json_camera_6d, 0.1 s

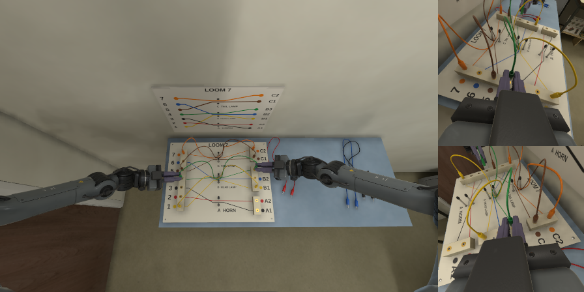R 173 93 795, -86 5 51, 16 -92 36, 11. L -177 132 781, 85 4 52, 18 92 -36, 11. Base. Head 0 69. Camera 860, 0 -36 -93
{"right": {"position": [0.173, 0.093, 0.795], "rotation": [-0.490, -0.389, -0.780, 0.163, -0.920, 0.356], "gripper": 0.011}, "left": {"position": [-0.177, 0.132, 0.781], "rotation": [0.489, -0.398, -0.776, 0.176, 0.917, -0.359], "gripper": 0.011}, "base": [0.000, 0.000, 0.000], "head": [0.000, 1.200]}

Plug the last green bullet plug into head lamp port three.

{"right": {"position": [0.173, 0.097, 0.805], "rotation": [-0.491, -0.388, -0.780, 0.164, -0.920, 0.355], "gripper": 0.000}, "left": {"position": [-0.178, 0.135, 0.791], "rotation": [0.491, -0.401, -0.773, 0.184, 0.916, -0.358], "gripper": 0.000}, "base": [0.000, 0.000, 0.000], "head": [0.002, 1.200]}
